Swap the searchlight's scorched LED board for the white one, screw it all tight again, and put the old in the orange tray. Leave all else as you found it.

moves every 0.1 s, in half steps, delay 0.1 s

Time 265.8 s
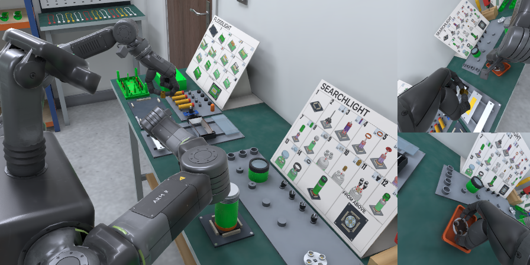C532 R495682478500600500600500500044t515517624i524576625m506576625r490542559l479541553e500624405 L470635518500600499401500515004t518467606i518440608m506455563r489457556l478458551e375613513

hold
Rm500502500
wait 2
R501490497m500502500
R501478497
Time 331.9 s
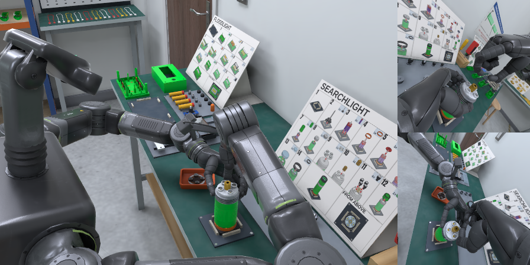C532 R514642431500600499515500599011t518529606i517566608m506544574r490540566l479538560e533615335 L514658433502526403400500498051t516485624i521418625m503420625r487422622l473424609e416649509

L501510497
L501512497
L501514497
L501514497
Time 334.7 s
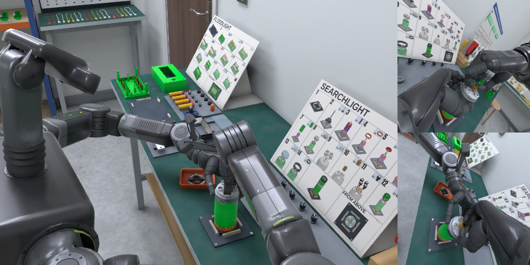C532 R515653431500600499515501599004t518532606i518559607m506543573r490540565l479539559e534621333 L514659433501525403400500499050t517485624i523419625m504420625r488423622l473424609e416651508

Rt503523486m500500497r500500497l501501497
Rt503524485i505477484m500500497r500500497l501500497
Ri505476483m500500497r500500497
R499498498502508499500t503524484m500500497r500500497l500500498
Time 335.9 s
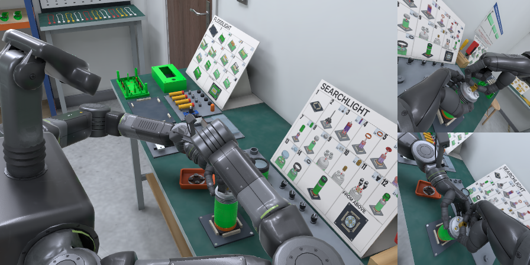C532 R515653430500600501556499583003t517534607i519559608m506544563r490541557l479541552e533616338 L514659433501525403400500499050t517485624i523419625m505420625r488423622l473424609e416651508

R499500498498540501500r500501499l500501499
R499500498498540501500
R501500497500540500500
R501500497500532500500
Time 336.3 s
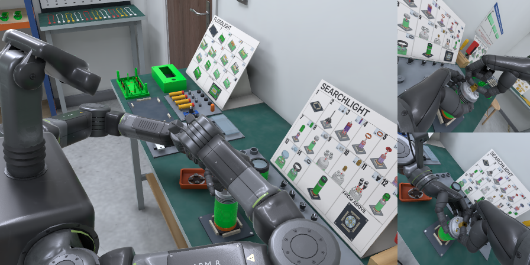C532 R514653430500600500574500567003t517534607i519559608m506545563r490542556l478542551e533614343 L514659433501525403400500498050t517485624i523419625m505420625r488423622l473424609e416651508

R502500499499518498500
hold
hold
R501500497
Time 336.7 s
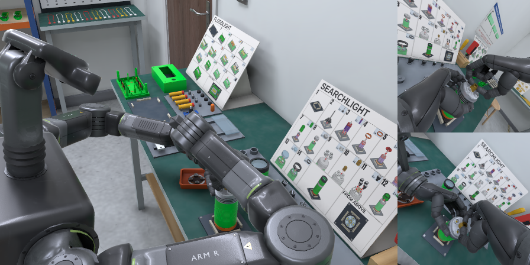C532 R514653430501600500583499555003t516534607i519559608m506545563r490542556l478542551e532613347 L514659433501525403400500498050t517485624i523418625m505420625r488423622l473424609e417650508

R501500497501502502500
R501500497499516503500
R501500497499530503500
R501500497498538501500e490472534
R501500497500540500500e486458532
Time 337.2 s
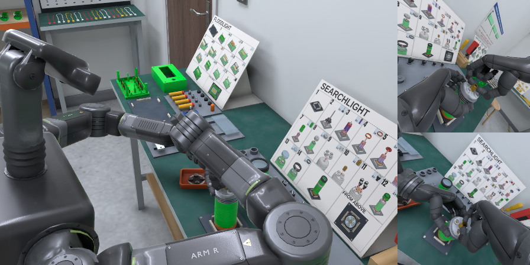C532 R514653430500600500590500544003t516534607i519559608m506545563r490542556l478542551e532610351 L514659433501525403400500498050t517485624i523418625m505420625r488423622l473424609e417651508

R501500497500542500500e485454530
R501500497500542500500e483460534
R501500497500540500500e480458533
R500500496498540501500t507524483i505476482m500501500r500501500e479458531
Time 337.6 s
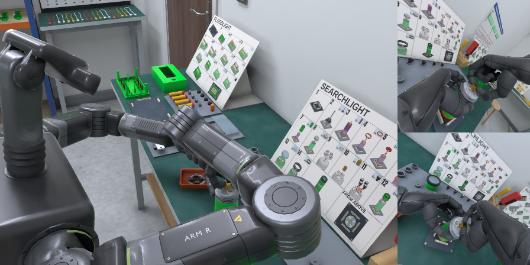C532 R514653430500600500598500520003t515534607i519559608m506545563r490542556l478542551e529604356 L514659433501525403400500498050t517485624i523418625m505420625r488423622l473424609e417651508

R500500496498540501500e479462531
R501500497500540500500e477464531
R501500497500540500500e474460530
R501500497501538502500e474464527
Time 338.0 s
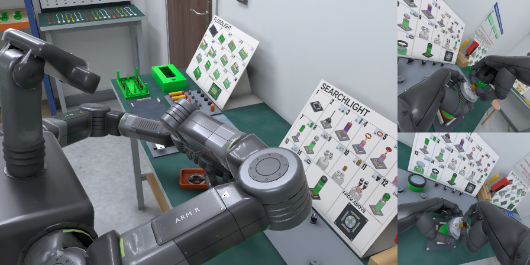C532 R514653430501600500600499492003t515534607i519559608m506545563r490543556l478542551e525595362 L514659433501525403400500499050t517485624i523418625m505420625r488423622l473424609e417650508

R501500497501524502500
hold
R501500497498502501500
hold
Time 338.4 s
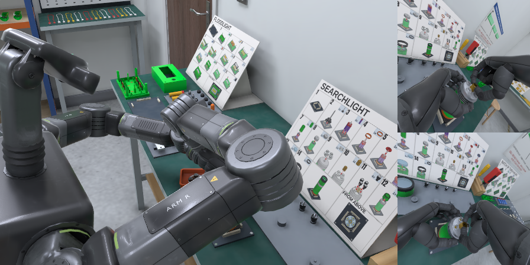C532 R514653430501600500597500475003t515534607i519559608m506545563r490543556l478542551e521591366 L514659433501525403400500499050t517485624i523418625m505420625r488423622l473424609e417650508

Lt496451481r501507499
R501500497501508502500e494494506
R501500497501524502500t508525483i505477482e485482514
R501500497501536502500e476472522
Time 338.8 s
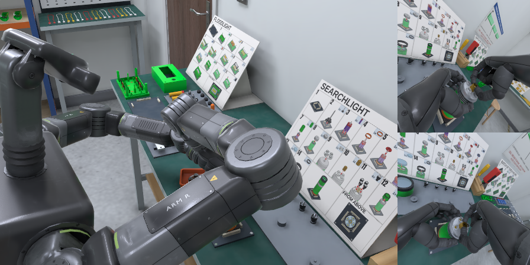C532 R514653430500600500596500472003t515534607i519559608m506545563r490543556l478542551e520589367 L514659433501525403400500499050t517485624i523418625m505420625r489423622l473424609e417650508

R501500497501542502500e473474528
R501500497500542500500e475482529
R501500497500540500500e479488527
R501500497500532500500
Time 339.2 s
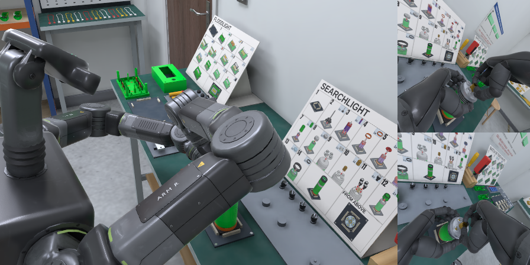C532 R514653430500600500586500450003t513534607i519559608m506545563r490543556l478542551e516585371 L514659433501525403400500498050t517485624i523418625m505420625r489423622l473424609e417650508

R501500497501518502500t510525482e490494511
hold
hold
hold
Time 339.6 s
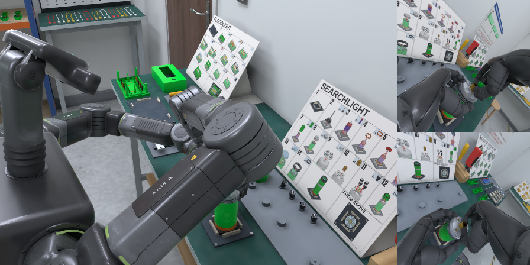C532 R514653430500600500578500438003t513534607i519559608m506545563r490543556l478542551e514584373 L514659433501525403400500498050t517485624i523418625m505420625r489423622l473424609e417650508

R502500499500510500500
R503500498500520500500
R503500498500526500500e489496516
R503500498501526502500t511525482i505477483e482486516
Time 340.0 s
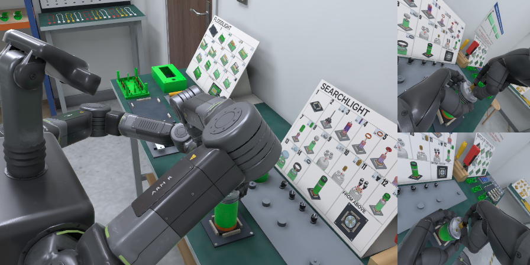C532 R514653430500600500574500433003t513534607i519559608m506545563r490543556l478542551e513584374 L514659433501525403400500498050t516485624i523418625m505420625r489423622l473424609e417650508

R502500499500518500500
hold
hold
R501498497500500500500
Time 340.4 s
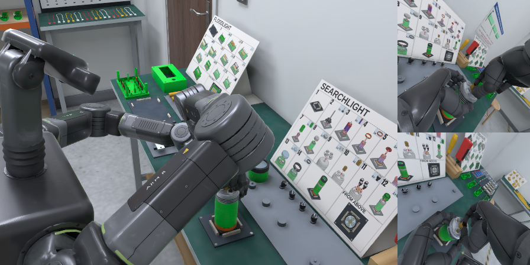C532 R514653430501600500566500425003t513534607i519559608m506545563r490543556l478542551e511582376 L514659433501525403400500498050t516485624i523418625m505420625r489423622l473424609e417650508

hold
Rt512525481
hold
R501498497500500500500
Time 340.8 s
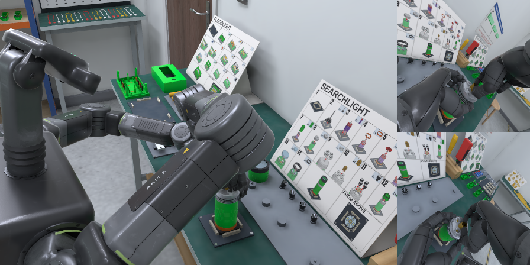C532 R514653430501600500567499425003t514534607i519559608m506545563r490543556l478542551e511582376 L514659433501525403400499499050t516485624i523418625m505420625r489423622l473424609e417650508

hold
hold
hold
Rt509525483i505479485
Rt505513493i502489494
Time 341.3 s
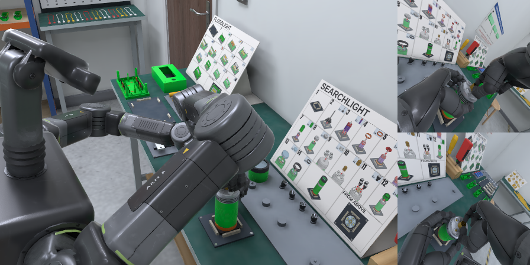C532 R514653430501600500567499426003t516534607i518559608m506545563r490543556l478542551e511582376 L514659433502525403400499498050t517485624i523418625m505420625r489423622l473424609e417650508

Rt500499500i500499500
Ri500501500
Rt500498500i500502500
Rt501498500i500502500
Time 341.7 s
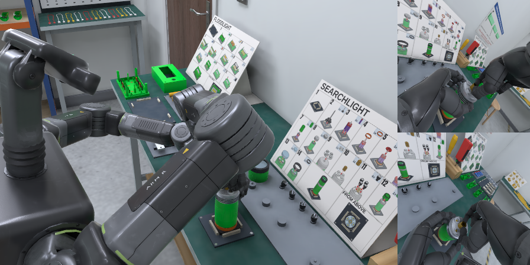C532 R514653430501600500567499425005t515532607i518560609m506545563r490543556l478542551e511582376 L514659433501525403400499498050t516485624i523418625m505420625r489423622l473424609e417650508

Rt501496500i500503500
Rt501495499i499505499m500499504r500499504l500499501
Rt501496499m500500506l501498505
Rt501500499m500500506r500497504l500498504
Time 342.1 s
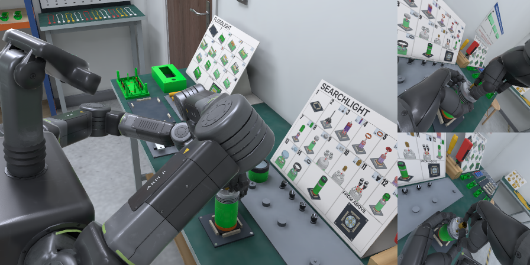C532 R514653430501600500567499425012t516527606i517565608m506545566r490542559l478541552e511582376 L514659433501525403400500498050t516485624i523418625m505420625r489423622l473424609e417650508

Rm500500506r500499505l501498506
Rm500499505r500499505
R502500499501502502500i500499500m500499504l501500504
Rl500500502
